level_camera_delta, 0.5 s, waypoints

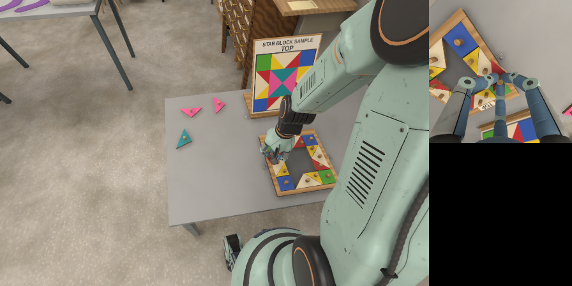R 212 637 321, -1 100 0, -61 0 80, 7, tips 0 -12 146, 9 5 146, -10 6 146. Base. Head -8 60. Camera 722, 0 87 50, 100 0 0

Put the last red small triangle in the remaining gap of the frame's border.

R593511435499523500493t500510495i487493492m513493493 B500500500
